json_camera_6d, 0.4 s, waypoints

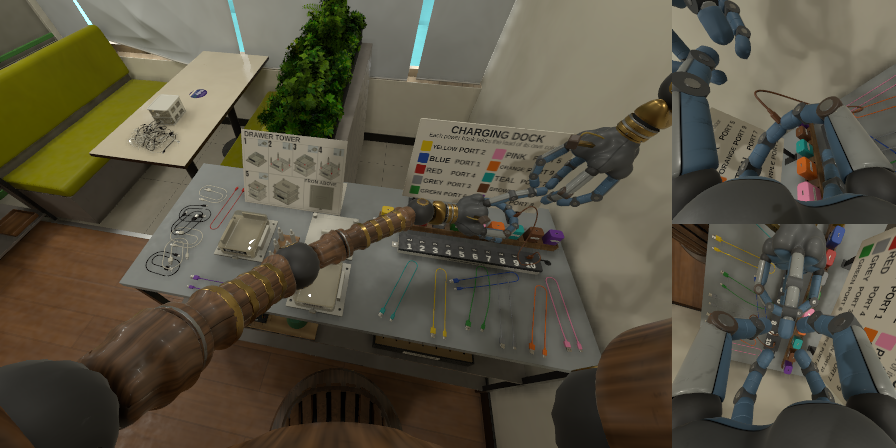R 556 -86 688, -24 55 80, 60 -56 57, 55, tips 0 -38 179, 38 0 179, 0 37 179, -37 0 179. L 533 -16 784, 100 7 -6, -9 81 -58, 0, tips 0 7 161, 116 0 177, 0 -9 162, -116 0 177. Base. Head 0 54. Camera 884, 0 -59 -81
{"right": {"position": [0.556, -0.086, 0.688], "rotation": [-0.761, -0.620, 0.192, 0.601, -0.562, 0.568], "gripper": 0.055, "thumb": [0.000, -0.038, 0.179], "index": [0.038, 0.000, 0.179], "middle": [0.000, 0.037, 0.179], "ring": [-0.037, 0.000, 0.179]}, "left": {"position": [0.533, -0.016, 0.784], "rotation": [-0.004, -0.586, -0.811, -0.095, 0.807, -0.583], "gripper": 0.000, "thumb": [0.000, 0.007, 0.161], "index": [0.116, 0.000, 0.177], "middle": [0.000, -0.009, 0.162], "ring": [-0.116, 0.000, 0.177]}, "base": [0.000, 0.000, 0.000], "head": [-0.002, 0.942]}

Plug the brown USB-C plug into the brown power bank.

{"right": {"position": [0.544, -0.064, 0.722], "rotation": [-0.759, -0.625, 0.183, 0.599, -0.559, 0.574], "gripper": 0.056, "thumb": [0.000, -0.038, 0.179], "index": [0.038, 0.000, 0.179], "middle": [0.000, 0.038, 0.179], "ring": [-0.038, 0.000, 0.179]}, "left": {"position": [0.534, -0.017, 0.787], "rotation": [-0.003, -0.587, -0.810, -0.094, 0.806, -0.584], "gripper": 0.000, "thumb": [0.000, -0.003, 0.152], "index": [0.116, 0.000, 0.176], "middle": [0.000, 0.008, 0.148], "ring": [-0.116, 0.000, 0.176]}, "base": [0.000, 0.000, 0.000], "head": [-0.001, 0.943]}
